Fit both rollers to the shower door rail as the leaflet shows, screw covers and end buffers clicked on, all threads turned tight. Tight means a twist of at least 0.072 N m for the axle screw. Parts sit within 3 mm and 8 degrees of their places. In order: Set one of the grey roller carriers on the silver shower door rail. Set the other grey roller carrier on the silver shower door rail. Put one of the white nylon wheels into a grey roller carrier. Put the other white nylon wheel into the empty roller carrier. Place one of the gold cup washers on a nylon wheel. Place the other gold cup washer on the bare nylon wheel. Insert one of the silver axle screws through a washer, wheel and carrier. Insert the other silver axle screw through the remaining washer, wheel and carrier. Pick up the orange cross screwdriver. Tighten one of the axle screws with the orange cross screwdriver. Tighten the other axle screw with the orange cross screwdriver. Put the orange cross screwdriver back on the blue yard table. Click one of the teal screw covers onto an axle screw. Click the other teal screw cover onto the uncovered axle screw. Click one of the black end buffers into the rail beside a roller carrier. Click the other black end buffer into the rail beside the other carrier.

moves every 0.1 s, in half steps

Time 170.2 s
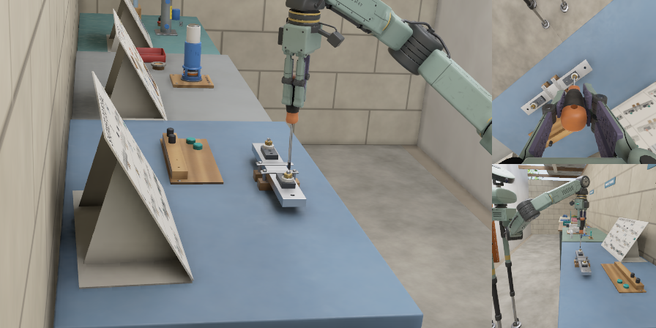C520 R534610654500600500456500410030e601591699

R497508499
R500508500
R501508502
R501506502
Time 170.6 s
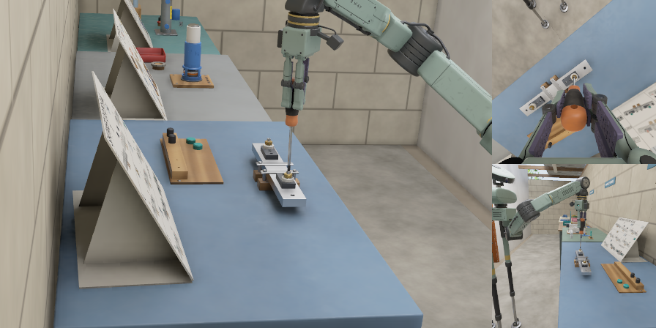C520 R534612654500600499456500410030e601592699

R498508501
R500508500
R500500500
R498500501
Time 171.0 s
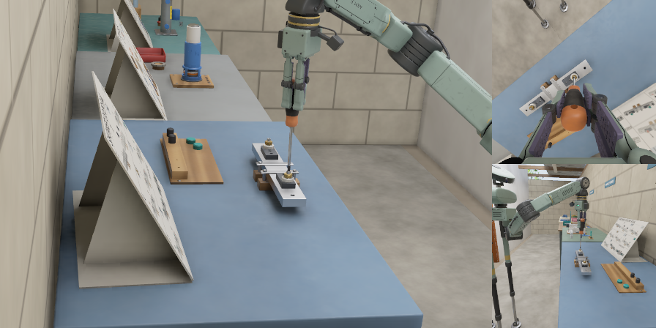C520 R534612654500600500456500410030e601592699

hold
hold
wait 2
R500502500
R502506499501506502500
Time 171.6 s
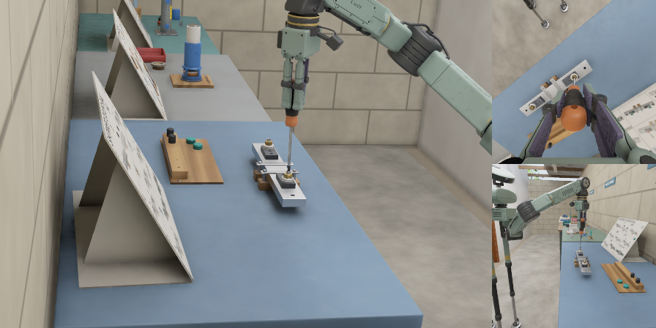C520 R534612654500600500456500410030e601592699

R502506499501546502500
R499506498500590500500
R497506497502614499500
R497506497502616499500
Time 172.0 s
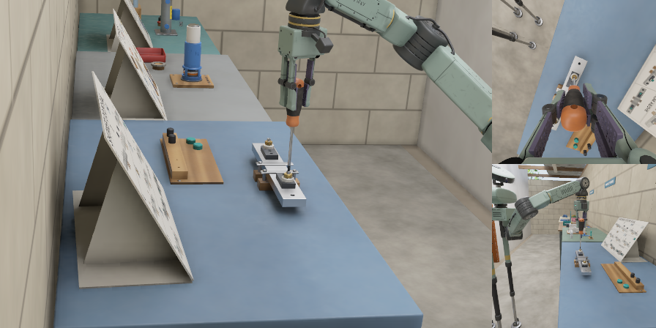C520 R534612653500600500411500454030e603588699

R496506500500618500500
R496506502500620500500e511484495
R496506502500618500500e503492497
R496506502502616499500e497502499
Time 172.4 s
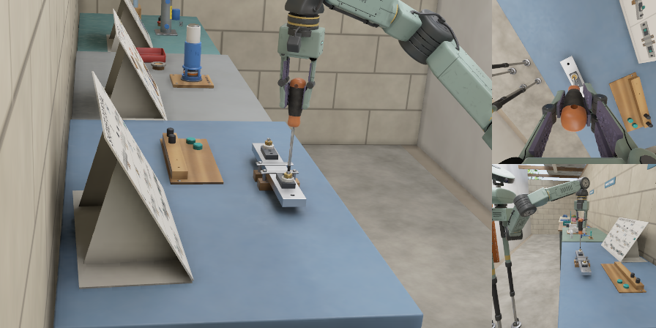C520 R533612653499600500407499537030e606584697

R496506502502620499500
R497506503499618498500e497500499
R497506503500620500500e496506502
R499506503501616497500e496506502
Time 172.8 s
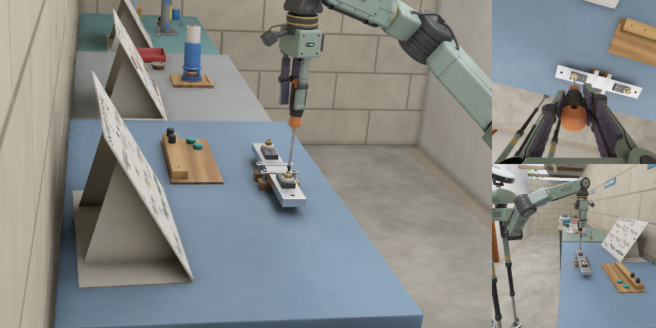C520 R533612654499600500468500595030e605584697

R499506503501620497500e500500500
R499506503499618498500e501500502
R500506504499618498500e497508503
R501506502499620498500e501502502
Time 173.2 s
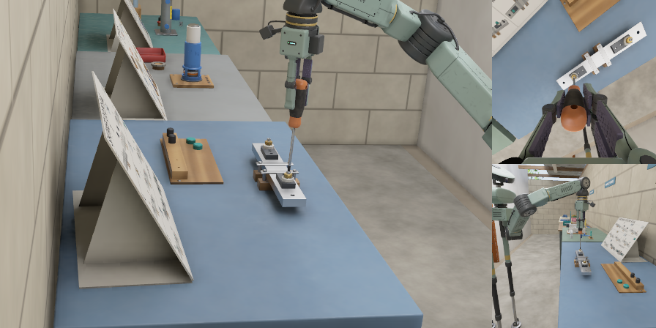C520 R533612655499600500550501586030e605584698

R501506502502618499500e501502502
R503506501500618500500e503498501
R502506504499618498500e502502504
R501506502499618498500e503500501
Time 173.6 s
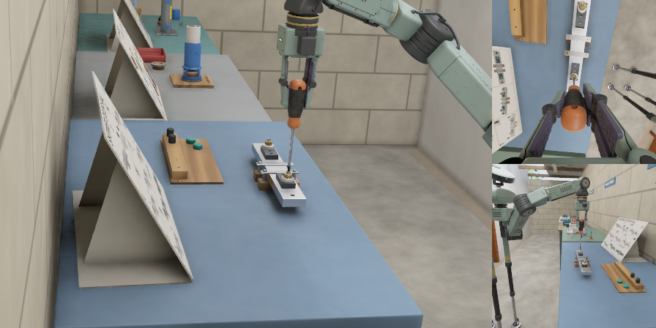C520 R533612655499600500598501519030e606584698

R503506501499618498500e499504503
R503506501500610500500
R503498501500570500500e506492498
R500492500500522500500
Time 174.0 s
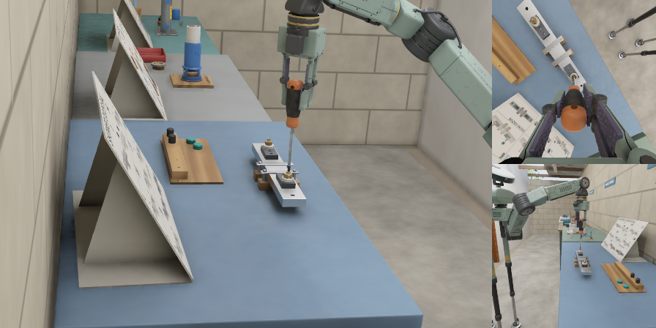C520 R534612655499600500591500458030e607583698

R497492499500458500500
R497496499500410500500
R497500499502386499500
R497500499502382499500e484522502
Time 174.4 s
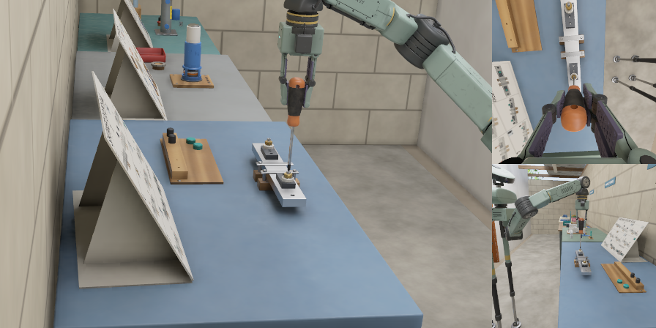C520 R533611655500600500599500511030e604587698

R497498499500386500500
R497500499500384500500
R498500496500384500500e487516501
R498500496500384500500e495504498
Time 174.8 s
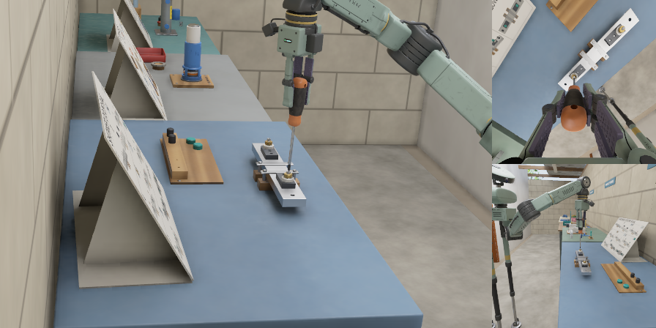C520 R533611654500600500548500588030e600591698

R501498497500384500500e499500498
R501500497500386500500e499500498
R501500497500384500500e500500500
R501500497500382500500e500500500
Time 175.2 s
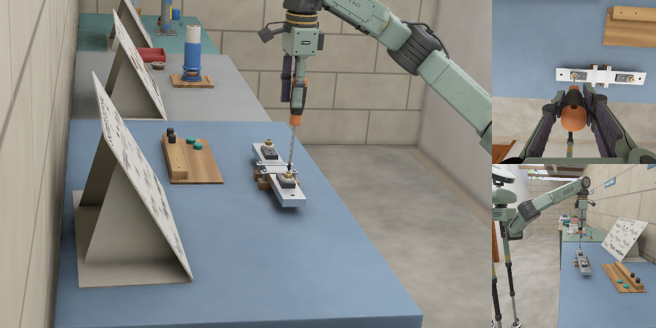C520 R533611654500600500467500594030e600591698

R503500497500382500500e500500500
R504500498500382500500e501500502
R504500498500384500500e501500502
R503500501500384500500e501500502
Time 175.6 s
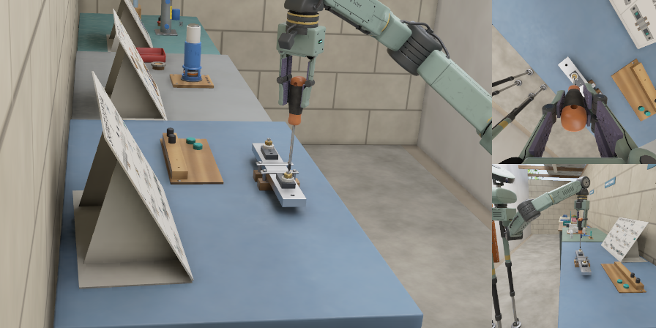C520 R533611653500600500407500536030e600591698

R503500501500384500500e503500501
R503500501500382500500e503498501
R503498501500384500500e503498501
R503498501500386500500e501500502
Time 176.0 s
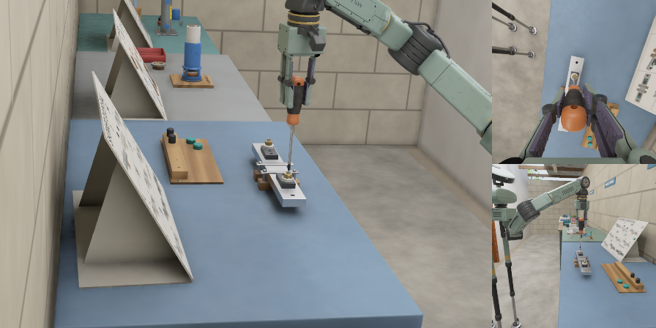C520 R534611654500600500412500453030e601591699

R503500501500382500500e501500502
R501502502502390499500e503500501
R501506502500432500500
R500512500500474500500
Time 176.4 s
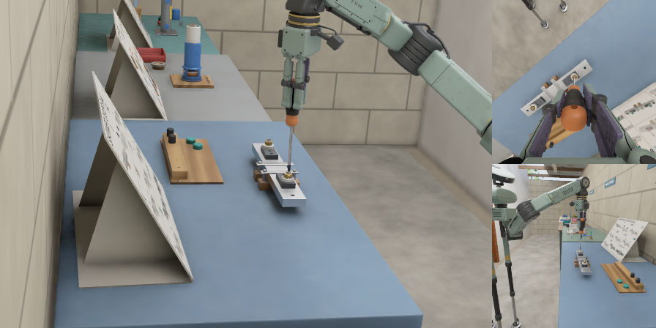C520 R534612654500600500456500410030e601591699

R500510500
hold
hold
R498506501500548500500
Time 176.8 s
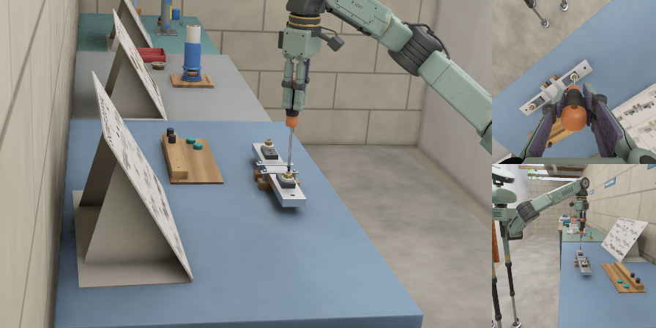C520 R534612654500600500453500412030e601592699

R498506501500596500500
R497506499500616500500
R497506499502618499500e520464492
R496506500502618499500
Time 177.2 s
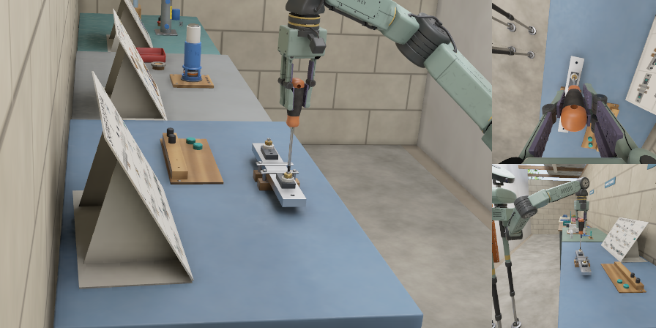C520 R534612654499600500404499474030e604586698

R496506502502620499500e506486493
R496506502502620499500
R496506502501618497500e497502497
R497506503500620500500e494506502
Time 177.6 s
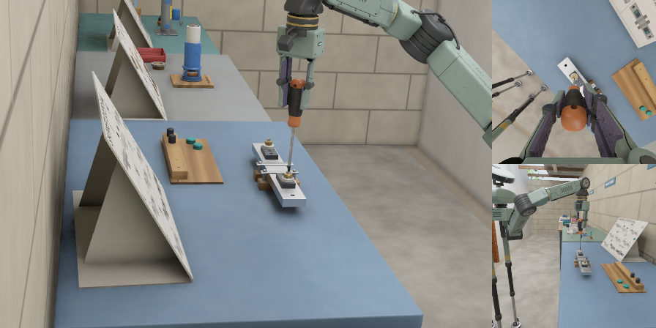C520 R533612654499600500417500556030e606584697

R499506503500618500500e496504502
R497506503499618498500e499500498
R497506503501620497500e499500498
R499506503501620497500e494506500
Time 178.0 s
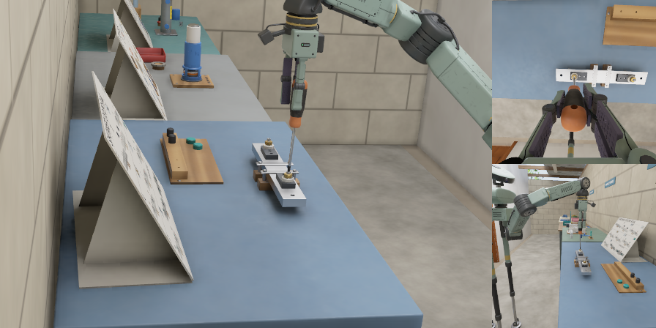C520 R533612654499600500488500599030e605584697

R499506503501618497500e500500500
R499506503499620498500e498502501
R501506502499618498500e503498501
R501506502500618500500e501502502
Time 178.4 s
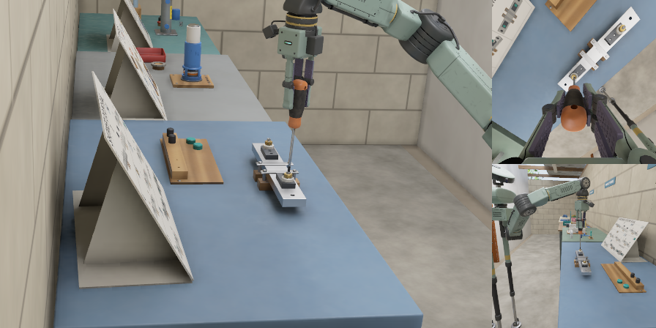C520 R533612655499600500567501574030e606584697

R501506502499622498500e503500501
R502506504499622498500e497506503
R501506502499618498500e503500503
R503506501500620500500e502504504
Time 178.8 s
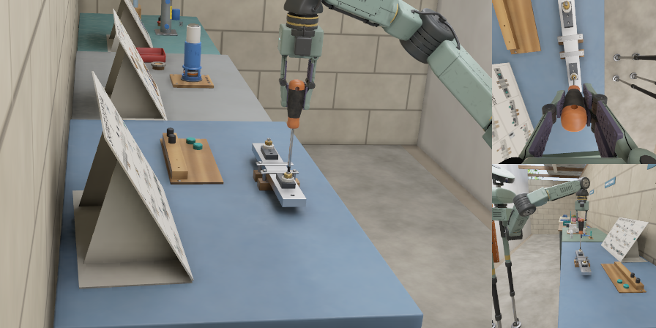C520 R533612655500600500600500497030e606583698

R503504501500610500500
R501498502499570498500
R498492501499522498500
R498490501502458499500
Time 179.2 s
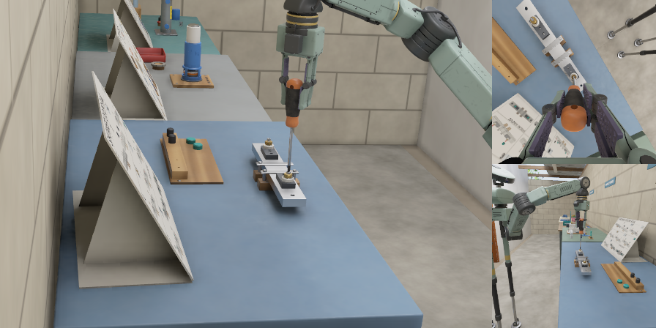C520 R533611655500600500592500462030e607582697

R497494499501410502500
R497500499500388500500e476536510
R497502499500386500500e481526506
R498500496500384500500
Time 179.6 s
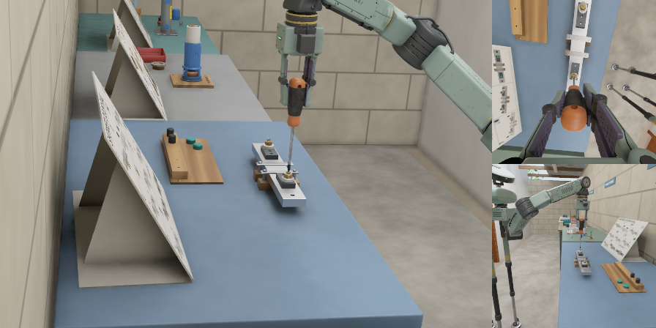C520 R533611655500600500591500540030e603587698

R499498498500382500500
R499500498500384500500e487520501
R499502498500384500500e493510499
R500500496500382500500e497502499
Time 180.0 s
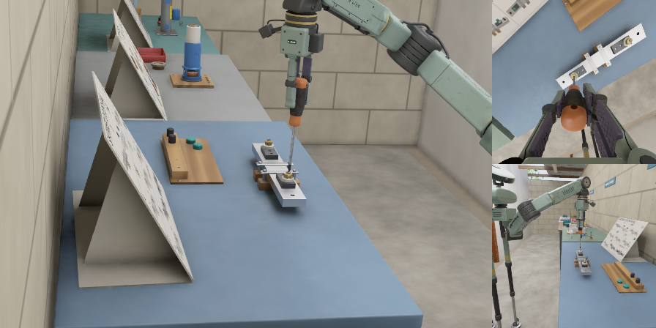C520 R533611654500600500529500596030e600591698

R501498497500384500500e500498500
R501500497500384500500e500500500
R502500499500382500500e500500500
R501500497500382500500e502500499
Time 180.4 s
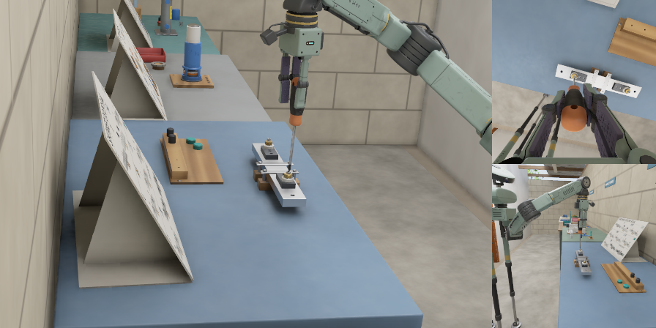C520 R533611654500600500447500585030e600591698

R502498499500384500500e503500501
R504500498500382500500e503500501
R504500500500382500500e503500503
R503500501500382500500e503500503
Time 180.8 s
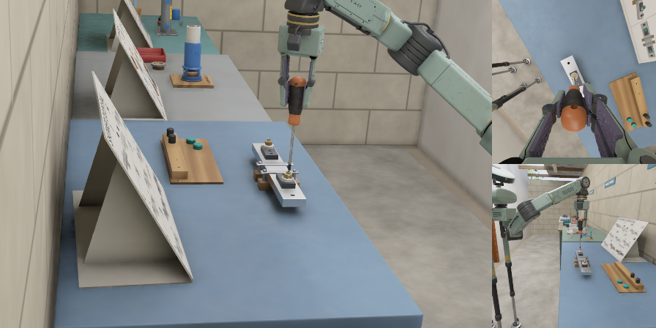C520 R534611654500600500401500515030e601591698

R503498501500384500500e501500502
R503500501500384500500e501500502
R503500501500382500500e501500502
R501500502500384500500e501500502
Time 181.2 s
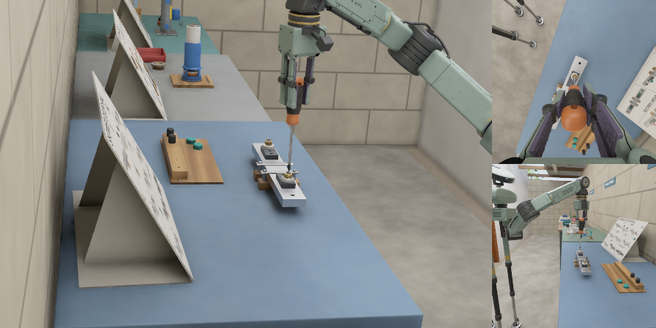C520 R534611654500600500423500436030e601591699

R501500502500392500500e503500501
R501506502500430500500
R501512502500476500500
R500510500
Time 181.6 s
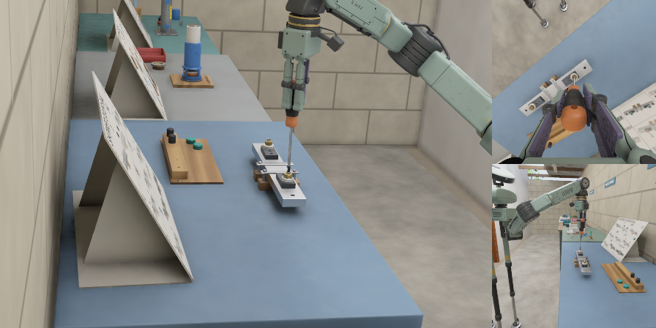C520 R534612654499600499456499410030e601592700

R500506500502500499500
hold
hold
R498506501500548500500
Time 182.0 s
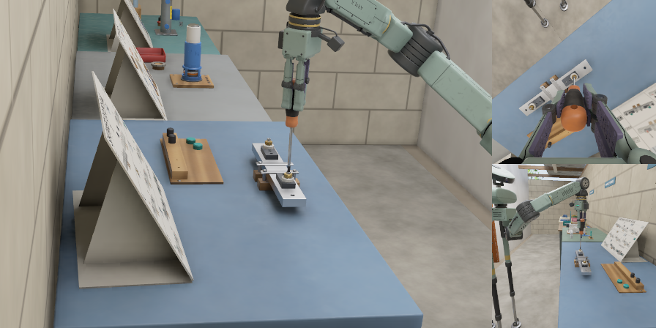C520 R534612654499600500454499411030e601592700

R497504499500596500500
R497504499502618499500
R497504499502616499500e520464492
R498504501500618500500
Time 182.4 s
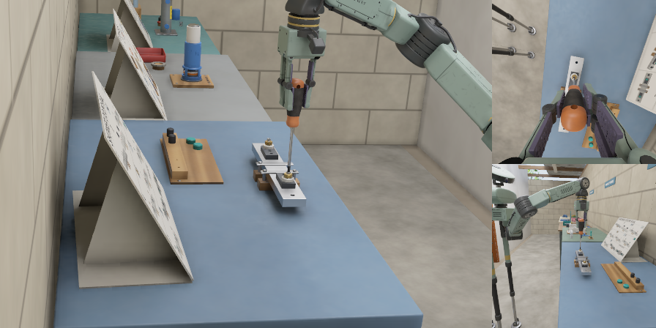C520 R534612654499600499403499474030e604586698

R498504501500618500500e507486495
R496504500502620499500
R496504500501620497500e496500495
R496504502502620499500e494506500
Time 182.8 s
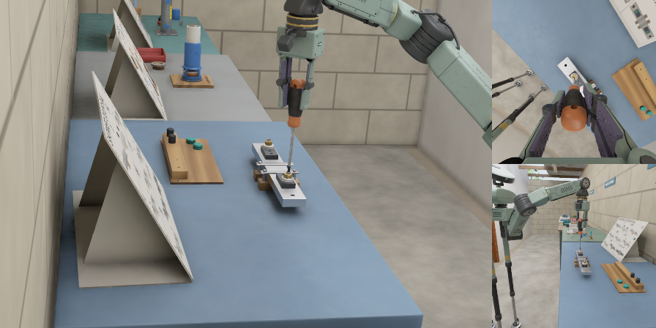C520 R533612654500600500412500547030e606584697

R499504503500618500500e496506502
R499504503500616500500e500500500
R499504503501616497500e499500498
R497504503501616497500e496504500
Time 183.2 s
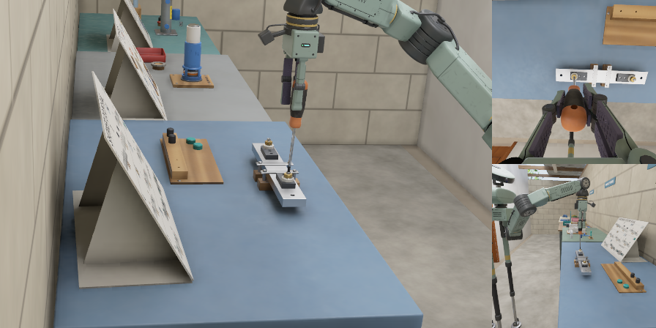C520 R533612654499600500488500599030e605584697

R499504503499618498500e500500500
R499504503500620500500e498502501
R499506503502614499500e502498499
R500500500500476500500e502498499
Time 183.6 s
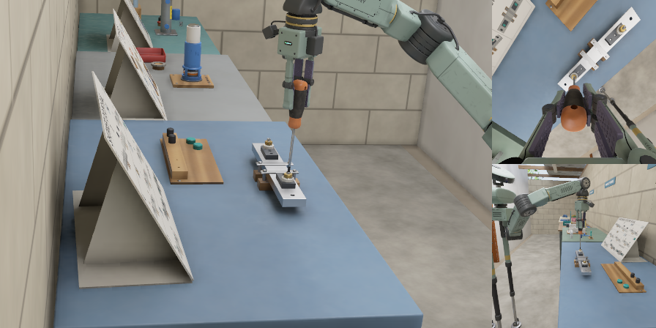C520 R533612655500600500559500581030e605584697

hold
hold
hold
hold
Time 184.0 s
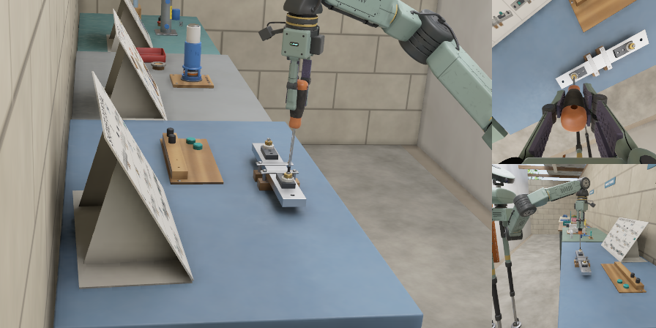C520 R533612654499600500531501595030e606584698

R498482501500498500500
R498466505500492500500
R497452519501470502500
R496464532501448502500
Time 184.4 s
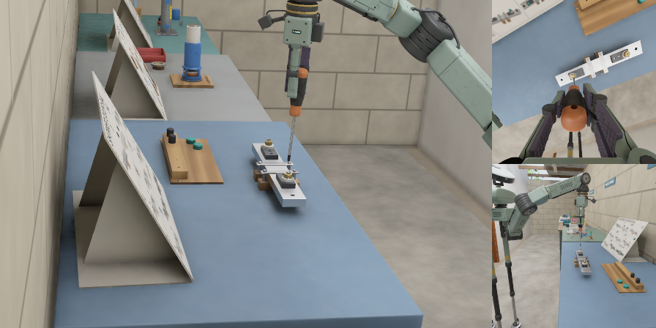C520 R532605657499600500517501599030e605583696

R490480548502428499500
R488488559502412499500e500506506
R489492563500402500500e509496507
R491494567500398500500e511494506
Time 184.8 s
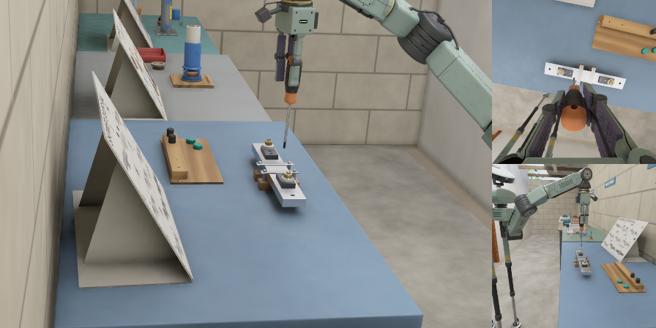C520 R530603669500600499454501589030e605584697

R489498567502396499500e508496503
R489502567503396501500e509498505
R489502567501398502500e507500506
R489502567500400500500e503502503
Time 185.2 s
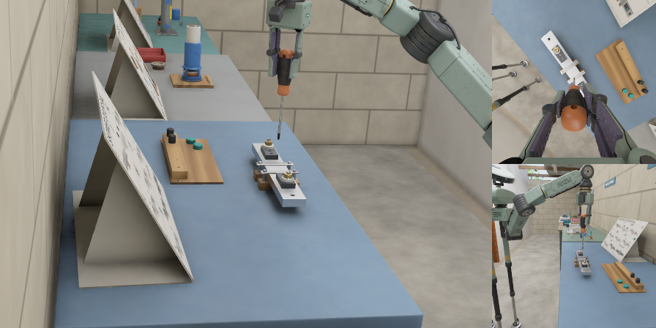C520 R528603684500600499406500533030e607584698

R489506567502400499500e501502502
R490506560502406499500e500502500
R492506553500418500500e498504501
R492506544501432502500e496504500
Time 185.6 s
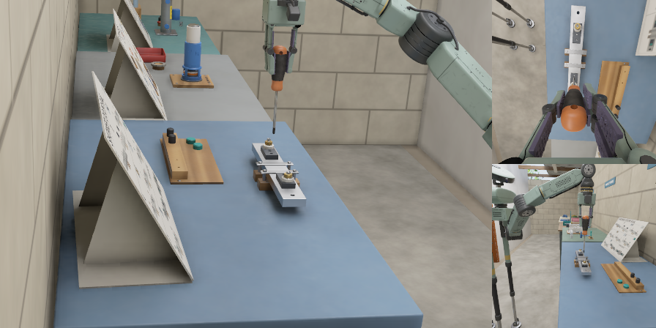C520 R526604696500600499405500470030e606584698

R494508537503444501500e496506502
R496506532502452499500e496504500
R495508530500456500500
R494510528500460500500
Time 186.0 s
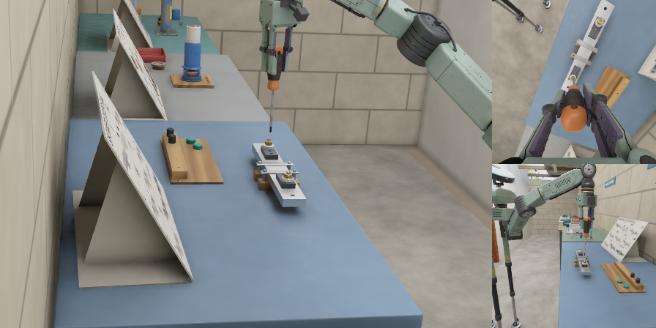C520 R525606702500600500419500442030e605585698

R495514519500470500500
R498516512500482500500
R500510506
R501502502500498500500
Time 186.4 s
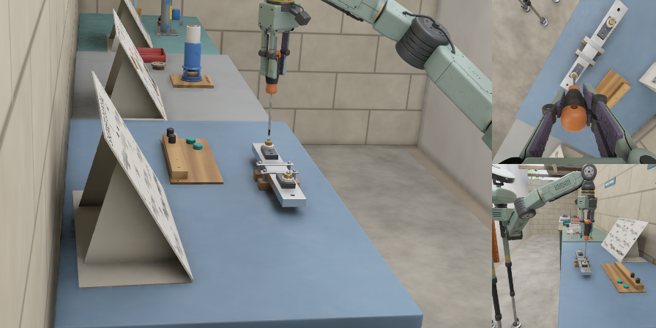C520 R524609706500600500429500430030e605587700

hold
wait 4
R500502500
R501506502
R501508502
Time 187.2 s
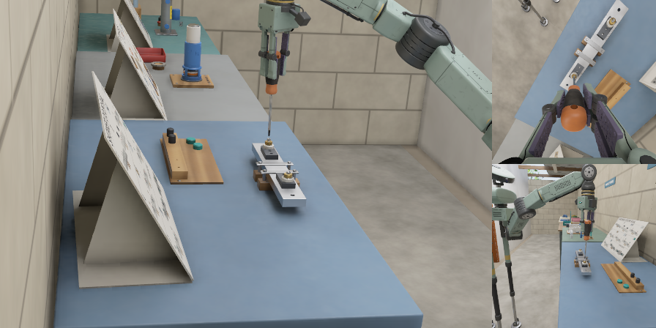C520 R524609705500600500429500430030e605588700

R501508502
R500508500
R500508500
R500506500
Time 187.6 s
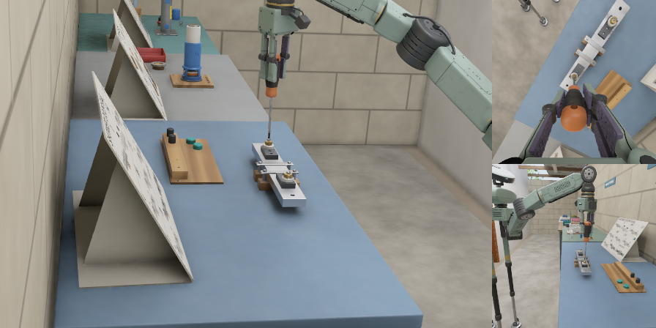C520 R524611706500600500429500430030e606588701

R500500500
hold
hold
hold
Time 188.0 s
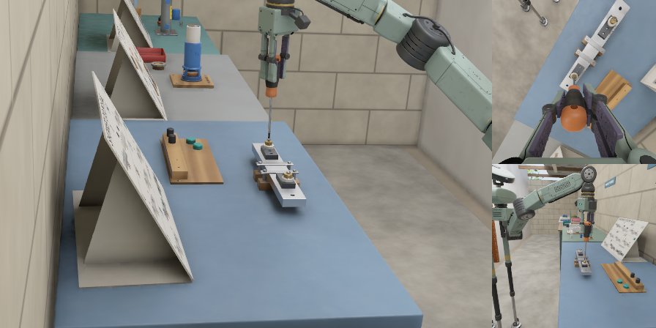C520 R524611706500600500429500430030e606588701

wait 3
R500502500
R500504500503508501500
R500506500500548500500
R500506500500590500500
